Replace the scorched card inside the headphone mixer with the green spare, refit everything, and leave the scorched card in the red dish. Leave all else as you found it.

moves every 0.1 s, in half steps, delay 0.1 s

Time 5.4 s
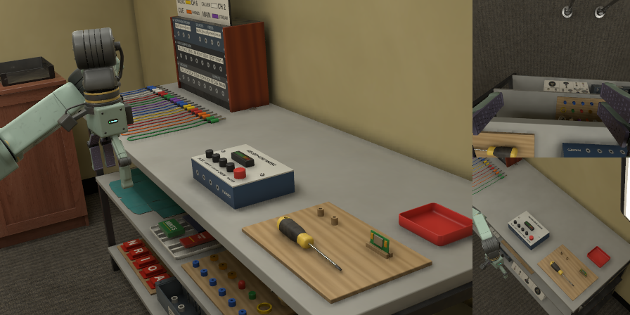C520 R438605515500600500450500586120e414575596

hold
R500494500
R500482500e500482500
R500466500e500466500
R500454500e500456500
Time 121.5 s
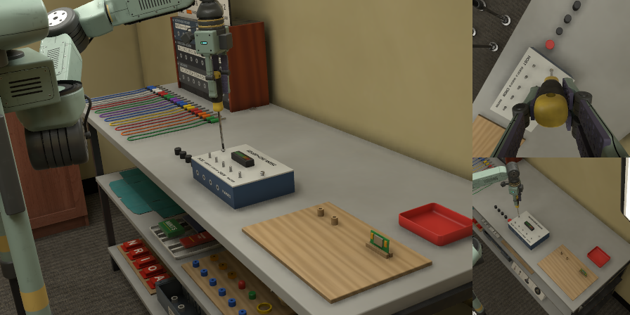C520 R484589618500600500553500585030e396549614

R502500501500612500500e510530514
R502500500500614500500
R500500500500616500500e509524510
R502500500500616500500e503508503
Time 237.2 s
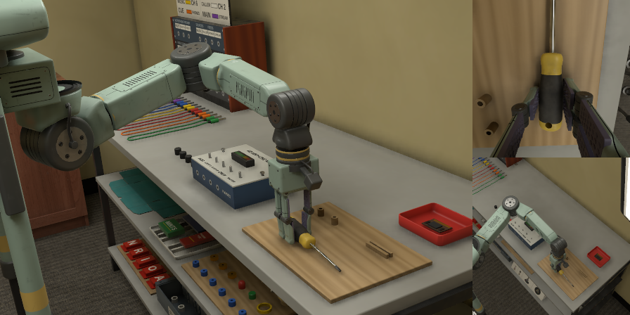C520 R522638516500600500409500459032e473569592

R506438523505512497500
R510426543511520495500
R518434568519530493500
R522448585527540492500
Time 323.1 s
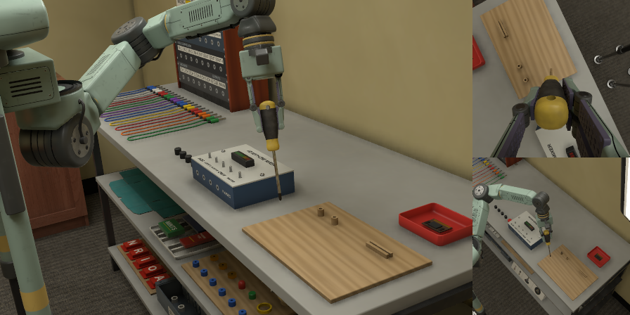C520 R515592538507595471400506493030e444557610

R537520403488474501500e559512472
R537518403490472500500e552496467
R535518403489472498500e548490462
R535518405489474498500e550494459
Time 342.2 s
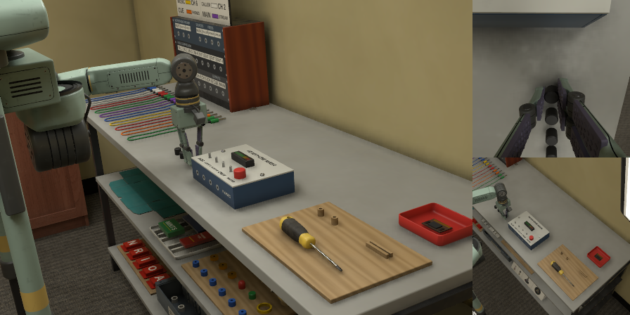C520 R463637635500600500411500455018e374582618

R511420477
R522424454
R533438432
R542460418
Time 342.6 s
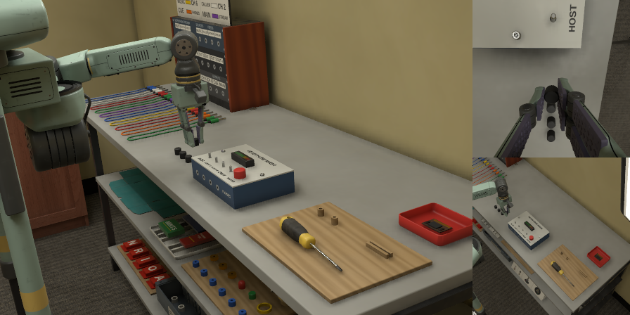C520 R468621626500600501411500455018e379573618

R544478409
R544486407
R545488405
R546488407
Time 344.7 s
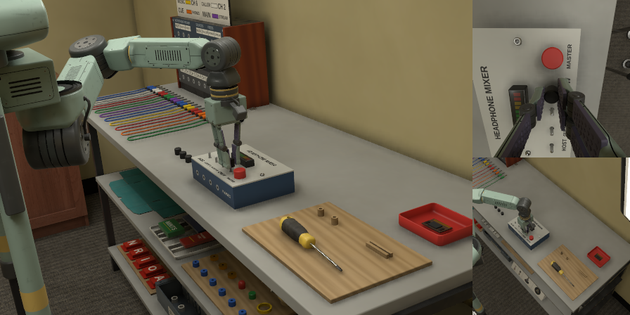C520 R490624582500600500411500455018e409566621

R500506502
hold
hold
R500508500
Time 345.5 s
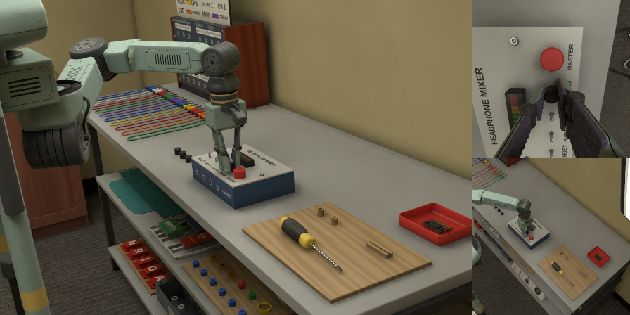C520 R490626582501600500411501455017e409567622

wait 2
R500516502
R500510502
R500502502
R500498502
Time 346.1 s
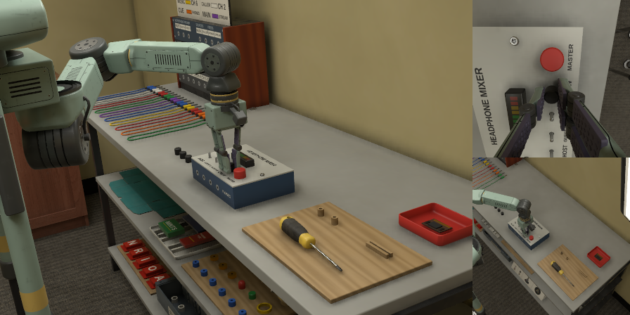C520 R490626582500600500411500455017e409567621

R500496502
hold
hold
R500496502500500500518
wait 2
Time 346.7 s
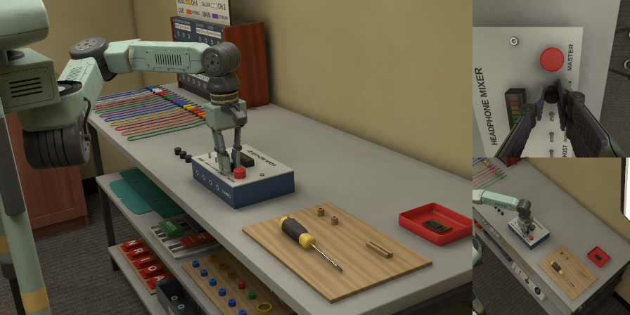C520 R490626582501600500411500455019e408567621

hold
hold
hold
hold
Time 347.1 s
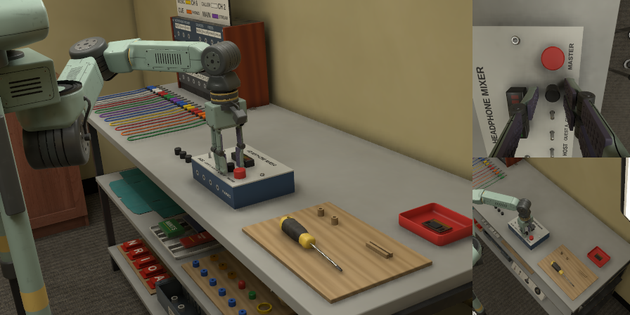C520 R490626582500600500411500455036e408567621

hold
R500480500
R500458500
R496434509
R489426523
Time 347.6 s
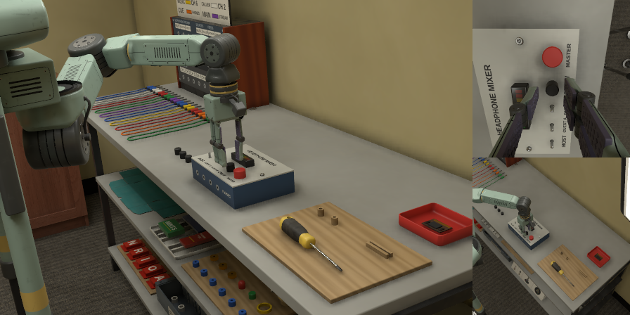C520 R490617583500600500411500455036e407563620

R474458554
R460498581
R453520595
R453524597
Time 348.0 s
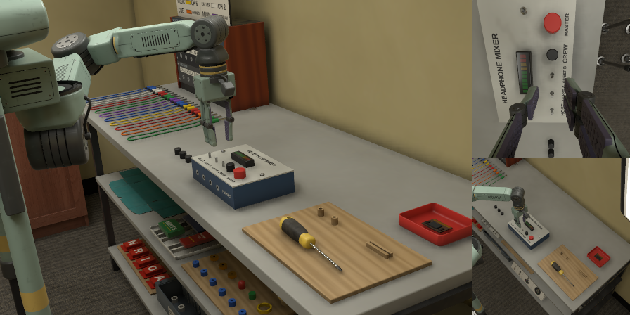C520 R482613598500600500411500455036e395565620

R453524597
R451524598
R453524595
R453524597
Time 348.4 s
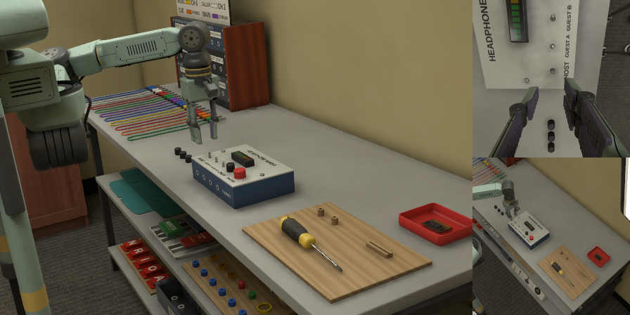C520 R471618619500600499411500455036e382572619

R453526595
R453528595
R460538583
R467548569
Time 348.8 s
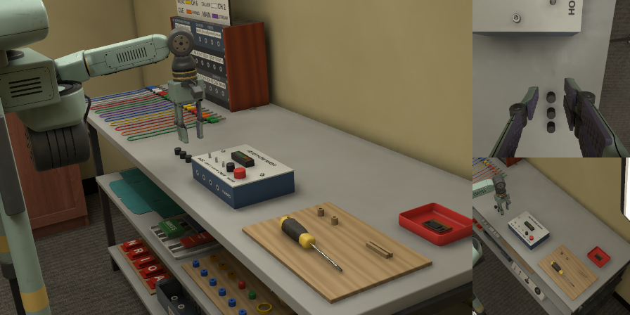C520 R461625639500600499411500455036e374577618

R479550542
R494542516
R500524502
hold
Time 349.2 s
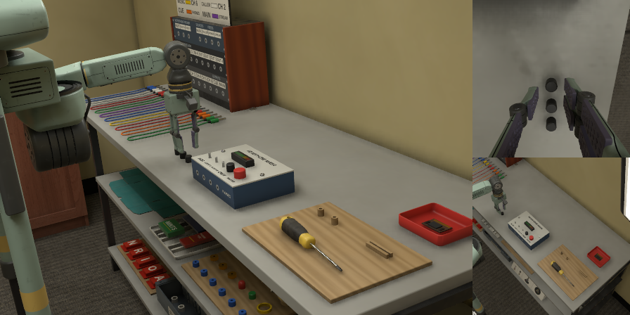C520 R458634644500600499411500455036e373581617

hold
hold
hold
R500512498
R500524498
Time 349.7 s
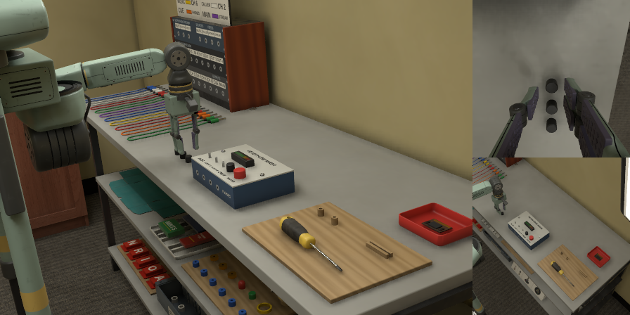C520 R458634644500600500411500455036e373582617

R500530500
R500528500
R500522500
R500514500
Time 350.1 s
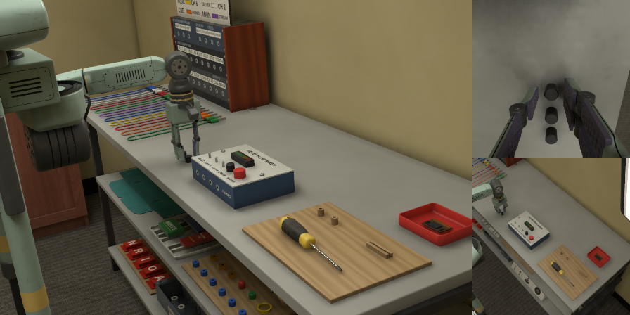C520 R458640644500600500411500455036e372585617

R500506500
hold
hold
R500500500500498500474
hold
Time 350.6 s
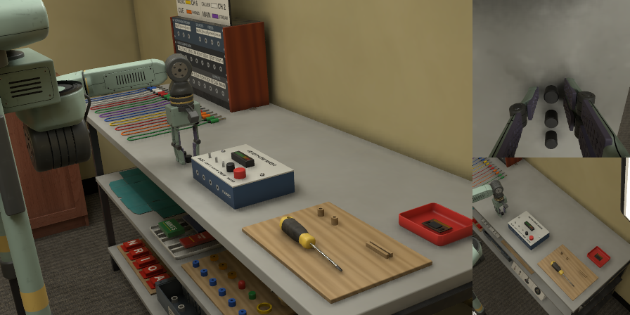C520 R458641644500600500411500455036e372585617

R500500500500500500500
hold
hold
hold
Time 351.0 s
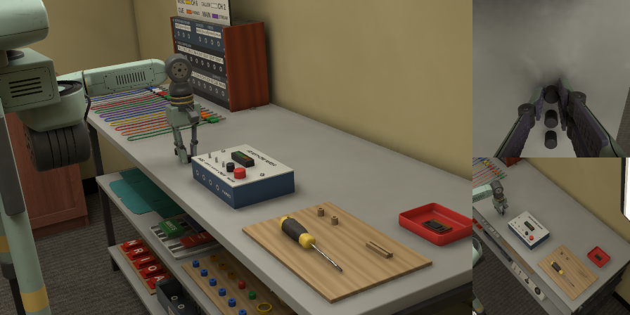C520 R458641644500600500411500454018e372585617

hold
hold
hold
hold
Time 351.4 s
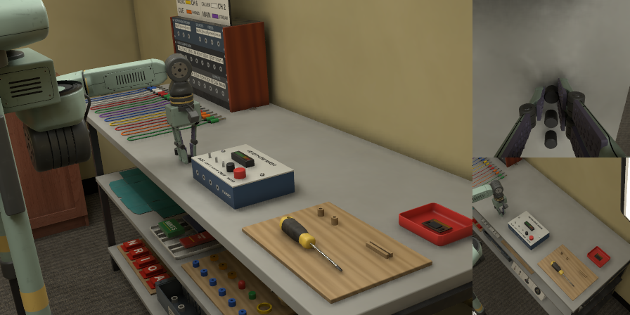C520 R458641644500600500411500454018e372585617

R502484500
R503464495
R506440484
R513428470
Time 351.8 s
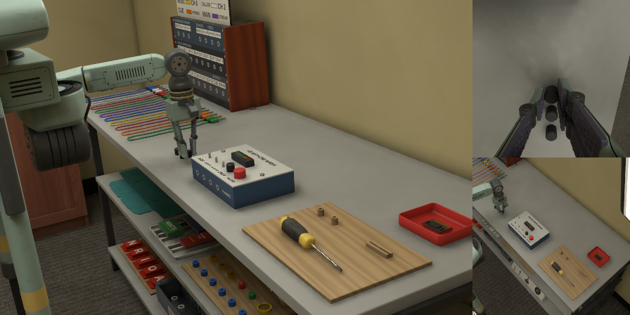C520 R459634643500600500411500454017e373581617

R527432448
R536448428
R542464416
R543478412
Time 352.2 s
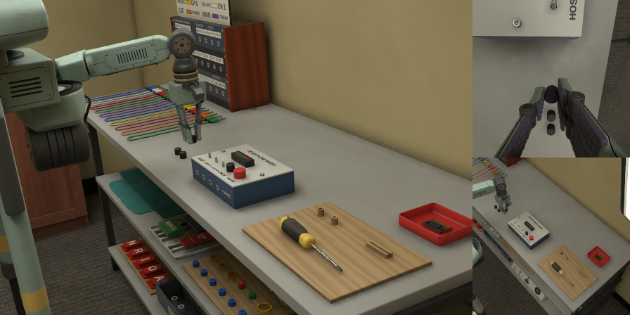C520 R466622629500600501411500454017e377574618

R546482409
R544484409
R542482410
R543484412
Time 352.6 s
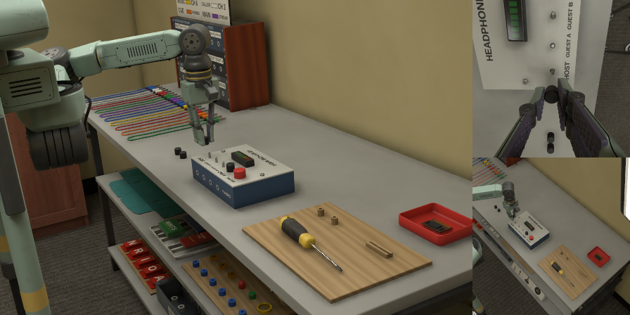C520 R476618609500600501411500454017e387569620

R542486416
R539490423
R526504446
R512518474
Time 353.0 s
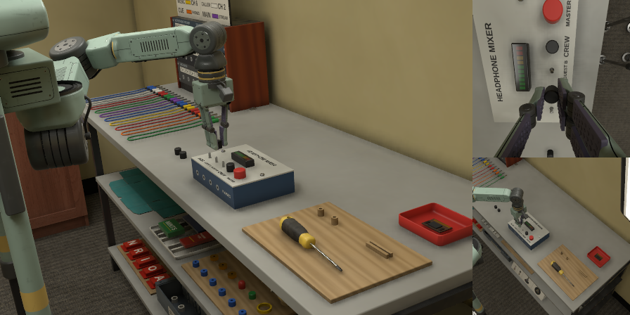C520 R484616593500600501411500454017e399565621

R504516493
R501506498500502500500
hold
R498500500500500500500
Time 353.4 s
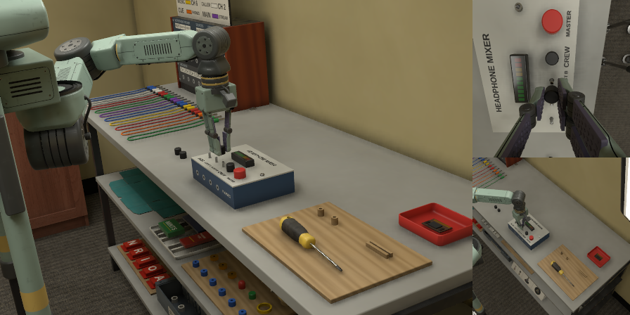C520 R485618592500600500411500455017e400566621

R500502500
R503512497
R506520492500502500500
R504520493
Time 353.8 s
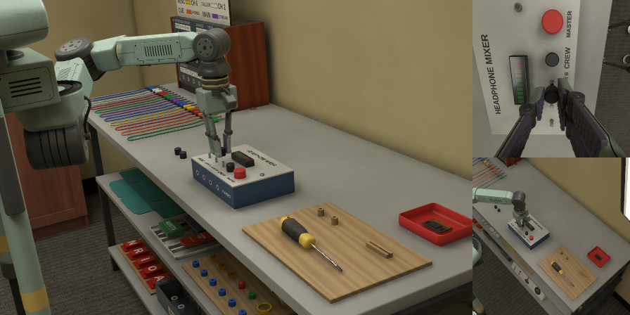C520 R485621591500600500411500455017e400567621

R501518498
R500518500
R500516500
R500514500
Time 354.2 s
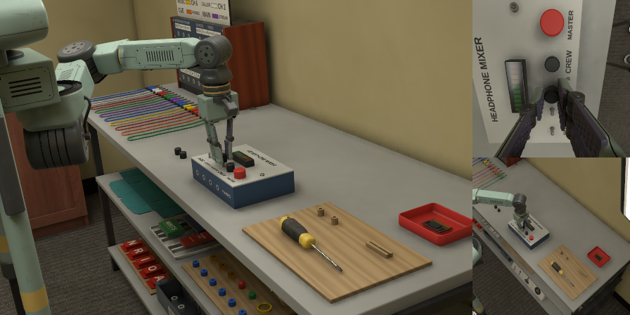C520 R485624591500600500410500456017e401569622

hold
hold
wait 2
R500508500
R500516500
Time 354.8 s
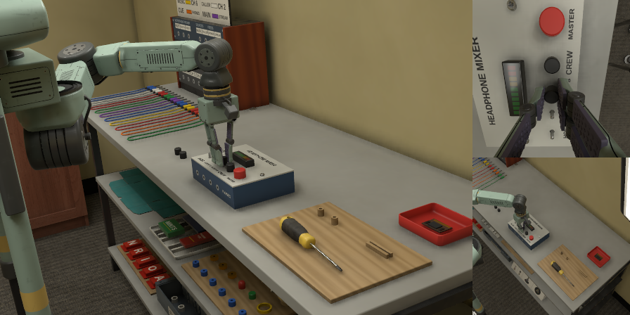C520 R485625591500600500410500456017e401569622

R500520500
R500524502
hold
hold
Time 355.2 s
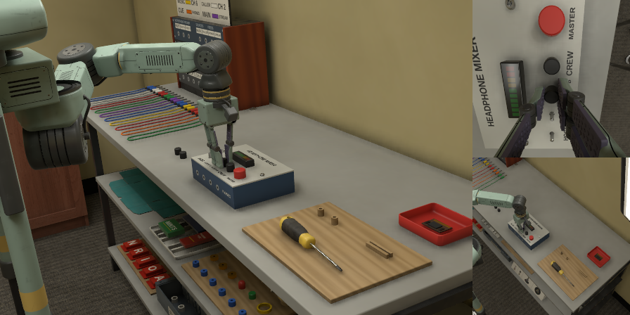C520 R485626591501600500410501456018e401570622

R500524502
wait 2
R500516502
R500510502
R500504502
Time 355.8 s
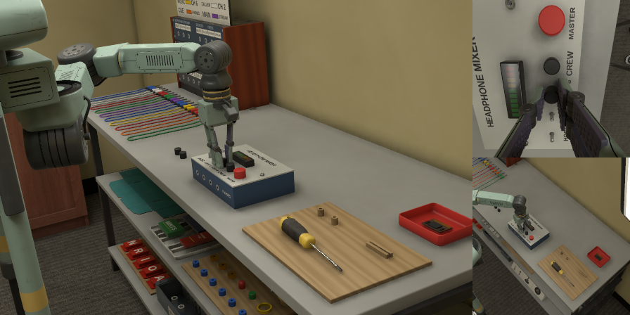C520 R485626591500600500410500455017e400570622

R500498502
R500496502
hold
hold
R500496502500500500518
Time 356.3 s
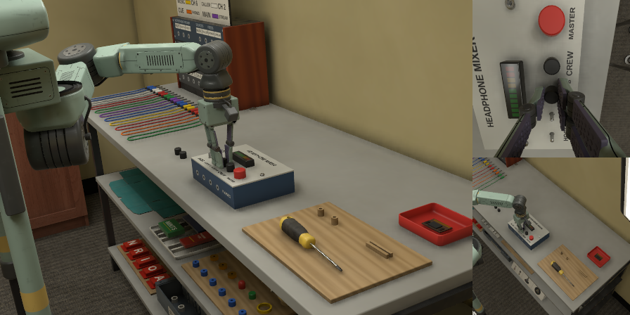C520 R485626591500600500410500456017e400570622

hold
hold
hold
hold
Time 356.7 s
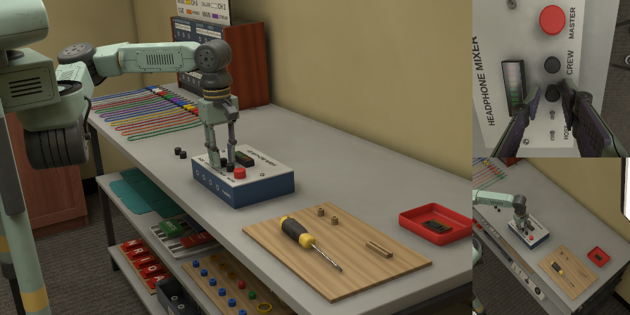C520 R485626591500600500410500456036e400569622

hold
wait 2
R500482500
R500460500
R500432502
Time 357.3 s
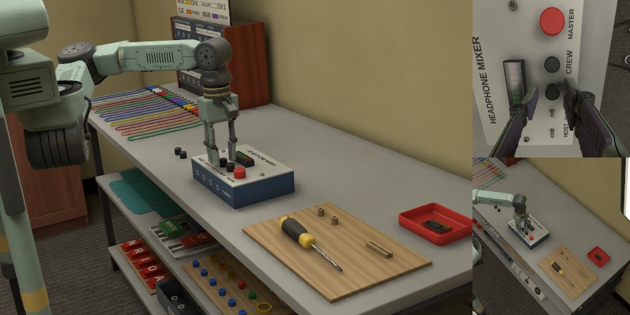C520 R485621591500600500410500456036e400567621

R496424509
R479456540
R462504575
R456530593
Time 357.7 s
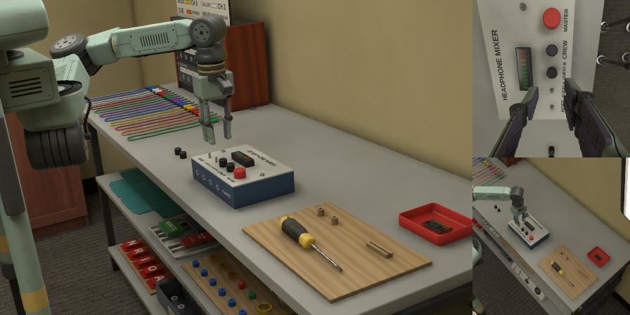C520 R481613599500600500410500455036e394566620

R454536593
R454536591
R456536591
R454536593502498501500
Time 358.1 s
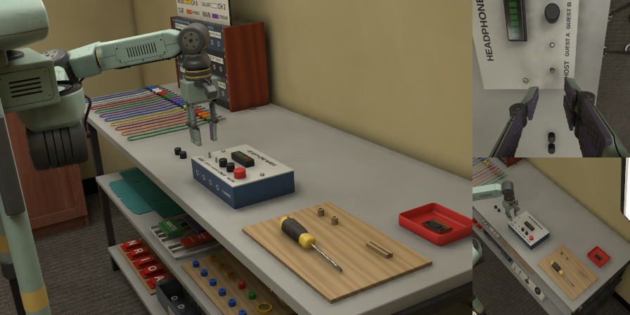C520 R471621619500600499410500456036e381573619

R456536591
R456536591
R456534591
R455534589
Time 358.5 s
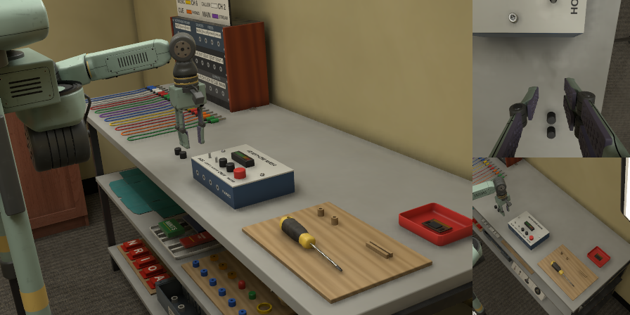C520 R461628639500600500411500455036e374579618

R462530581
R471522560
R481514541
R491508521
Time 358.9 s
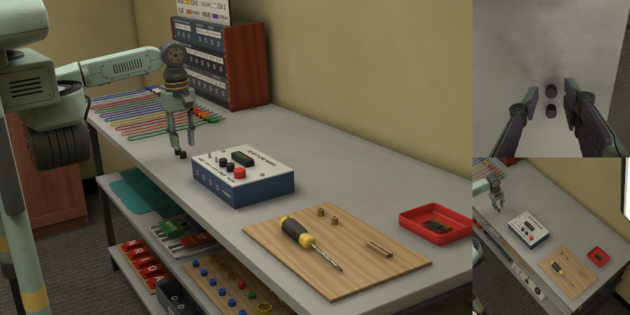C520 R454633653500600500411500455036e372582617

hold
hold
hold
hold
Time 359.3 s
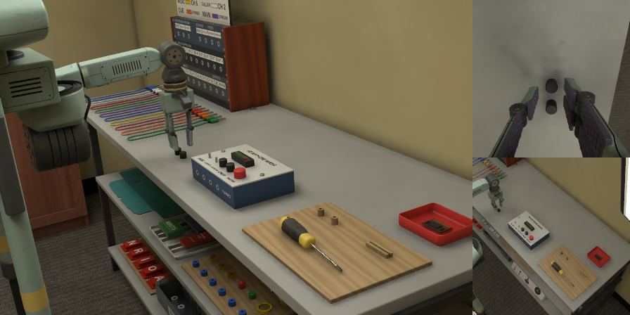C520 R454634653500600500411500455036e372582617

hold
R500510500
R500522498
R500530498
R500530500
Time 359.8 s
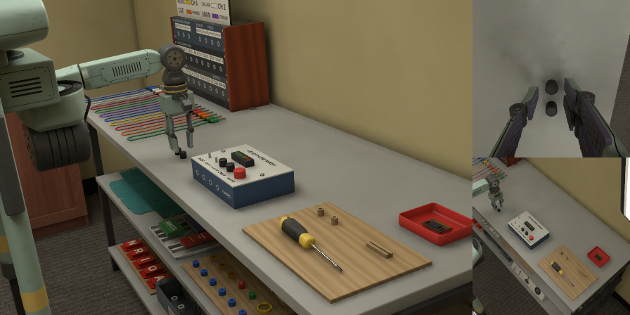C520 R454637653500600500411500455036e371584617

R500522500
R500514500500500498500
R500506500
hold
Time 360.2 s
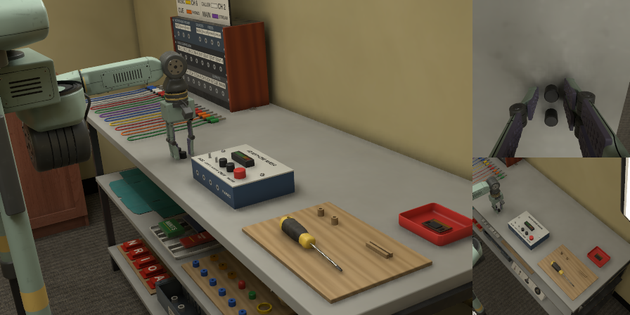C520 R454641653500600500411500455036e371585617

hold
R500500500500500500474
hold
hold
